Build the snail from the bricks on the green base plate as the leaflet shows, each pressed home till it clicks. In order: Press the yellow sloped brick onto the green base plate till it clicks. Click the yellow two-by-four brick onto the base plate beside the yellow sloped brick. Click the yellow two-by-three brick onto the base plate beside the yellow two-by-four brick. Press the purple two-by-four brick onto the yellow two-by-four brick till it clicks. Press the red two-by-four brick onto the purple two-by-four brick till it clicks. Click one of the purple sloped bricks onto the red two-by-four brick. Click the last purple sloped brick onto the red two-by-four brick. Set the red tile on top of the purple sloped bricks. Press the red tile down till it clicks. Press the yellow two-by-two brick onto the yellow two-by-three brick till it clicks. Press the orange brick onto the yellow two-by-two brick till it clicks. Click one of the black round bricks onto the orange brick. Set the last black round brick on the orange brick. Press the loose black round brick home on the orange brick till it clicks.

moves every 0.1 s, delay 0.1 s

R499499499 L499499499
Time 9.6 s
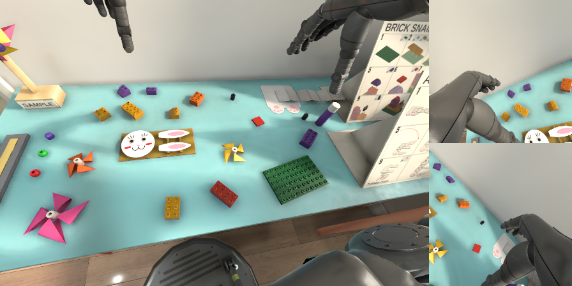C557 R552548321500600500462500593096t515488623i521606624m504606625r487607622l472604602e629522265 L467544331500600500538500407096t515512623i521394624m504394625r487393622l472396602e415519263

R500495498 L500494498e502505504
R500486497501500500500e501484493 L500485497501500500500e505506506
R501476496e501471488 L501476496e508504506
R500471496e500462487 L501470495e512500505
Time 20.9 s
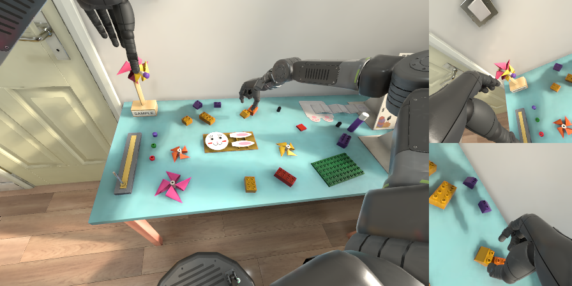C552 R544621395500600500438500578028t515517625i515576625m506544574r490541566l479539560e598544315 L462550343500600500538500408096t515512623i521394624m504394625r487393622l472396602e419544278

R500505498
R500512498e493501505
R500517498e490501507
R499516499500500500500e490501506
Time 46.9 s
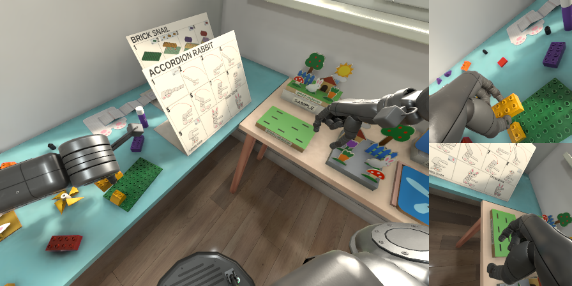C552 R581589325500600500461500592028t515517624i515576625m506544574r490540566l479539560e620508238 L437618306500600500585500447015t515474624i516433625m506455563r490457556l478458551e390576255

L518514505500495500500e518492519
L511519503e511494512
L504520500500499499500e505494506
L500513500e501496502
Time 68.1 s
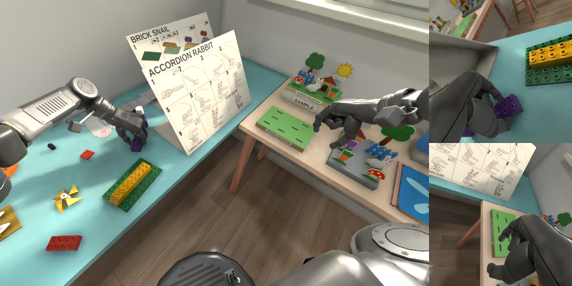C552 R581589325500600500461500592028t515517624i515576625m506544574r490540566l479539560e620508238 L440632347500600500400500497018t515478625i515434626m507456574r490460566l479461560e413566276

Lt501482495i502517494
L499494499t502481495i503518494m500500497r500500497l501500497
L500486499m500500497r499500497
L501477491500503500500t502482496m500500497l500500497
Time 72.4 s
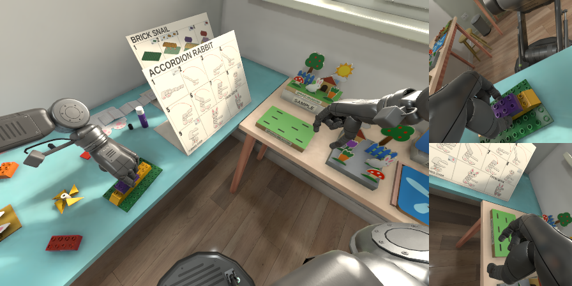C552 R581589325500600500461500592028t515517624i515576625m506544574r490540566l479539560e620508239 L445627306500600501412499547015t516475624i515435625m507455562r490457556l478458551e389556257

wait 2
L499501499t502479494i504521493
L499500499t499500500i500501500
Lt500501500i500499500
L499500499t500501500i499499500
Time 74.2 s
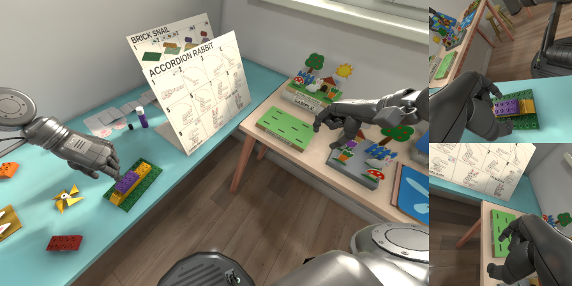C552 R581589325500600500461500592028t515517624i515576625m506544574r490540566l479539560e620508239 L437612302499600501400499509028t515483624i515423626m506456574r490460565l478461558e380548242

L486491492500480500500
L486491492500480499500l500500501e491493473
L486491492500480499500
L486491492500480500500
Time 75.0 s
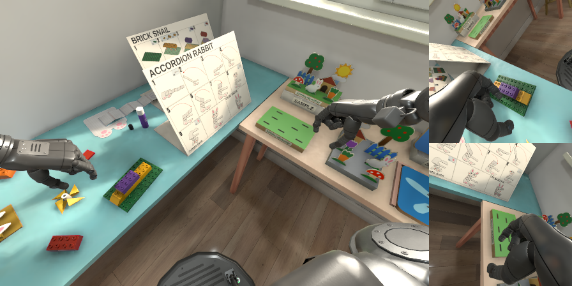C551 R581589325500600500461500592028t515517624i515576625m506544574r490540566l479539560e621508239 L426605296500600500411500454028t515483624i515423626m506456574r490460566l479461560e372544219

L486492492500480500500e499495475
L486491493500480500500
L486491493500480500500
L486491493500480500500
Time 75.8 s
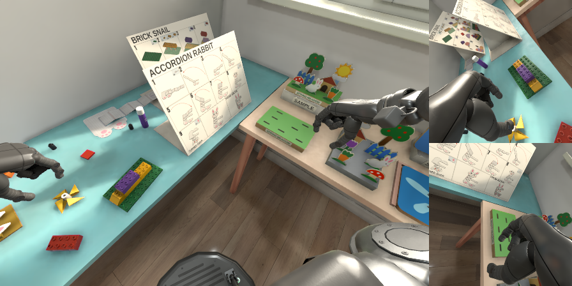C551 R581589325500600500461500592028t515517624i515576625m506544574r490540566l479539560e621508239 L415598290500600501449500414028t515483624i515423626m506456574r490460566l479461560e371544199

L486491493499480500500
L486491493500480500500
L486492493500480500500
L486491493500480500500
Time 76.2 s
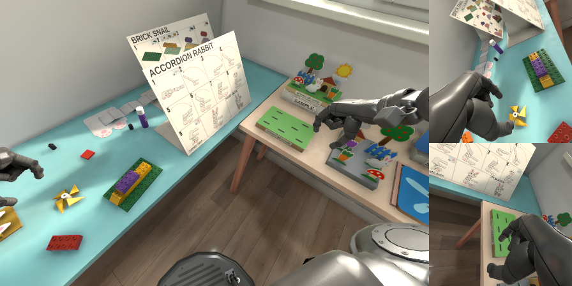C551 R581589325500600500461500592028t515517624i515576625m506544574r490540566l479539560e621508239 L409594287500600500475500403028t515483624i515423626m506456574r490460566l479461560e372546192

L485491493500480500500
L486491493500480500500
L486492493500480500500
L488493494500482500500
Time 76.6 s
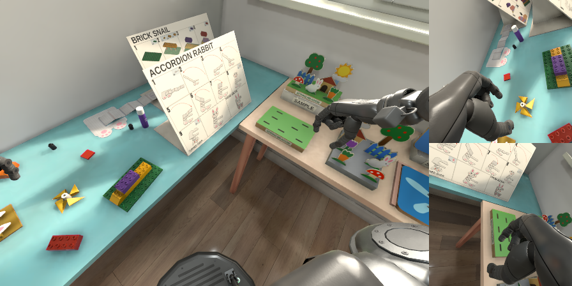C551 R581589325500600500461500592028t515517624i515576625m506544574r490540566l479539560e621508239 L403591284500600501503501400028t515483624i515423626m506456574r490460566l479461560e372548188

L490494496500486500500
L493495497499490500500
L497497499499495500500
L499499500
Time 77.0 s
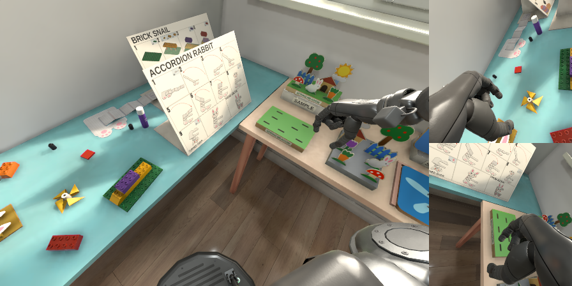C551 R581589325500600500461500592028t515517624i515576625m506544574r490540566l479539560e621508239 L400589282500600500521500402028t515483624i515423626m506456574r490460566l479461560e373549186

hold
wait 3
L500501501
Le501496501
hold
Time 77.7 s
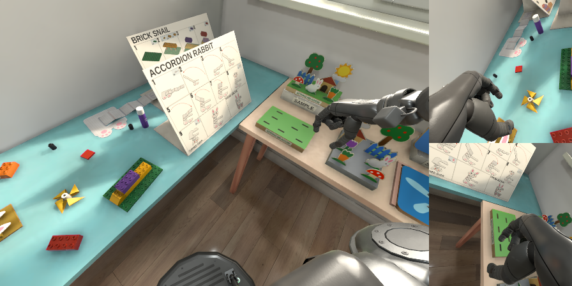C551 R581589325500600500461500592028t515517624i515576625m506544574r490540566l479539560e621508239 L400589282500600500522500402028t515483624i515423626m506456574r490460566l479461560e373549186

L500499501
hold
L500500501
B500504501
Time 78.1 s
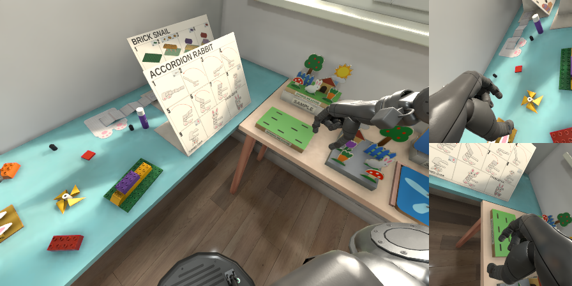C551 R581589325500600500461500592028t515517624i515576625m506544574r490540566l479539560e620508240 L400590282500600500522500402028t515483624i515423626m506456574r490460566l479461560e372549186

B498516505
B496532509
B495544513
B495547514
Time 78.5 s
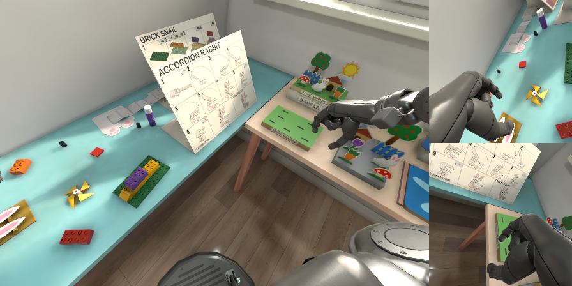C552 R580590325499600499461500592028t515517624i515576625m506544574r490540566l479539560e620507239 L399589282499600500522500402028t515483624i515423626m506456574r490460566l479461560e372549187

B495542513
B496530509
hold
hold
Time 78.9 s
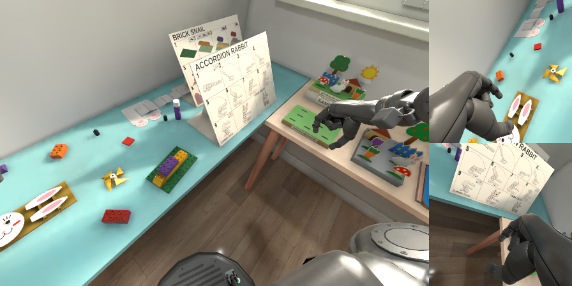C551 R582589326500600500461500592028t515517624i515576625m506544574r490540566l479539560e624508241 L401590283501600501522500402028t515483624i515423626m506456574r490460566l479461560e375549188

hold
hold
hold
hold
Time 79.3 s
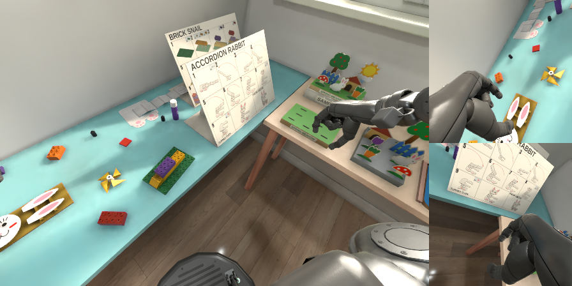C551 R581590325499600500461500592028t515517624i515576625m506544574r490540566l479539560e620508239 L399590282500600500522500402028t515483624i515423626m506456574r490460566l479461560e372548186

hold
hold
hold
hold
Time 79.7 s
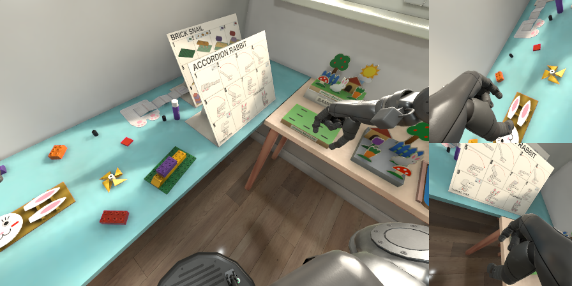C551 R581589325500600500461500592028t515517624i515576625m506544574r490540566l479539560e621508240 L400590282500600500522500402028t515483624i515423626m506456574r490460566l479461560e373549187

hold
B500501500
B497509502
B492523505
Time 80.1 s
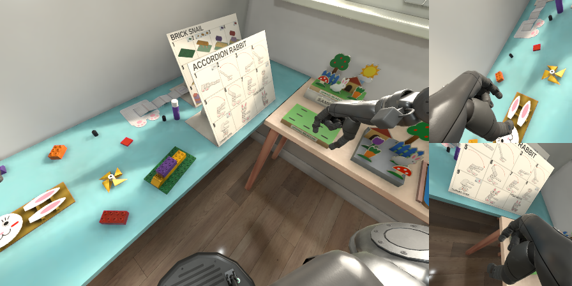C551 R581589325500600500461500592028t515517624i515576625m506544574r490540566l479539560e620508240 L400590282500600500522500402028t515483624i515423626m506456574r490460566l479461560e372549187

B486538508
B484545509
B485543509
B488533507
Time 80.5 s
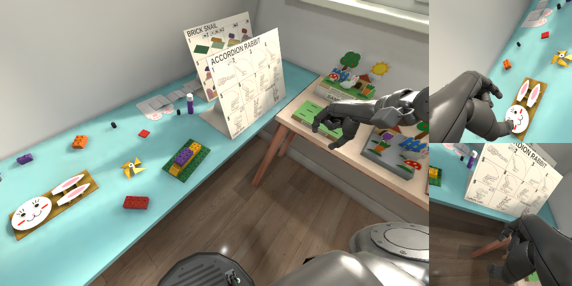C551 R581589325500600500461500592028t515517624i515576625m506544574r490540566l479539560e622507241 L399590282500600500522500402028t515483624i515423626m506456574r490460566l479461560e375549188

B494517504
hold
hold
hold
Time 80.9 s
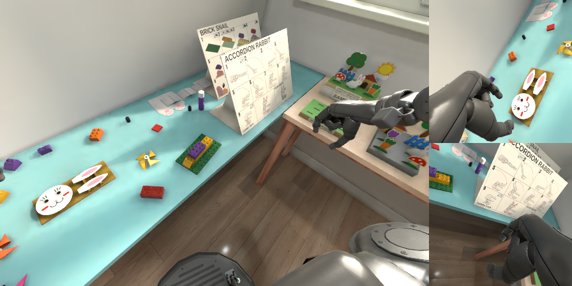C551 R582590326500600500461500592028t515517624i515576625m506544574r490540566l479539560e621508241 L401590283500600500522500402028t515483624i515423626m506456574r490460566l479461560e373548188

hold
hold
hold
hold
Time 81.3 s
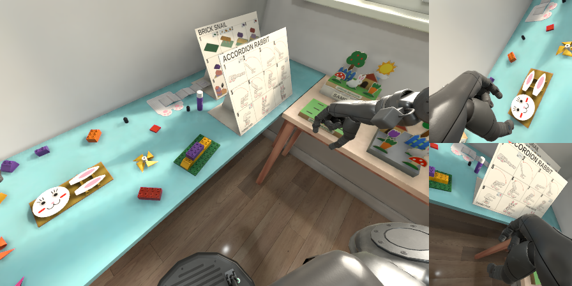C551 R581589325500600500461500592028t515517624i515576625m506544574r490540566l479539560e621508240 L400590282500600500522500402028t515483624i515423626m506456574r490460566l479461560e373549187

hold
hold
hold
L507503503500501500500
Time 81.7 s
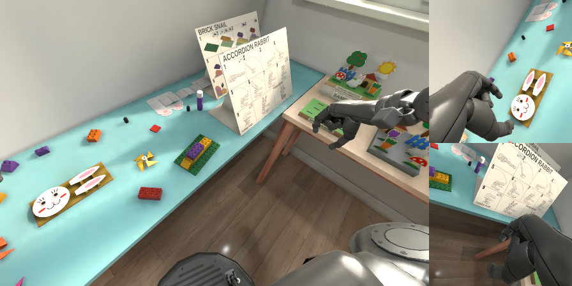C551 R581589325500600500461500592028t515517624i515576625m506544574r490540566l479539560e620508240 L400590282500600500522500402028t515483624i515423626m506456574r490460566l479461560e372549186

L517508506500502500500
L530513510500504500500
L539517513500505500500
L545520515500505500500
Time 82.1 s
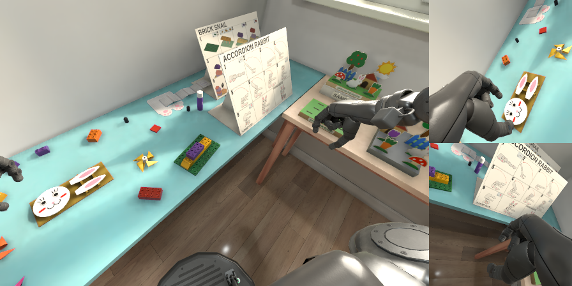C551 R581589325500600500461500592028t515517624i515576625m506544574r490540566l479539560e621508240 L408594285500600500518500402028t515483624i515423626m506456574r490460566l479461560e372546191

L548521516500505500500e501480551
L548521516500506500500e505482556
L548521515500506500500e508485558
L548522515500506499500
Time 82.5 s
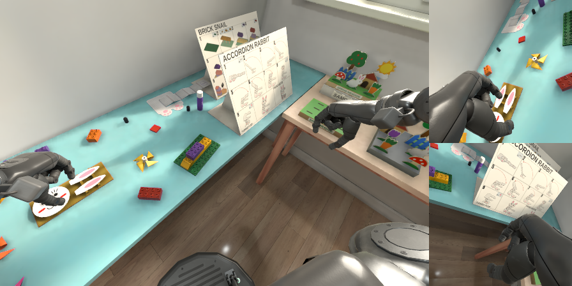C551 R581589325500600500461500592028t515517624i515576625m506544574r490540566l479539560e620507240 L427602291499600500510500401028t515483624i515423626m506456574r490460566l479461560e372539211

L547522515500506499500
L547523515500505499500
L546523515501505500500e523509559
L543524514501505500500e526511554
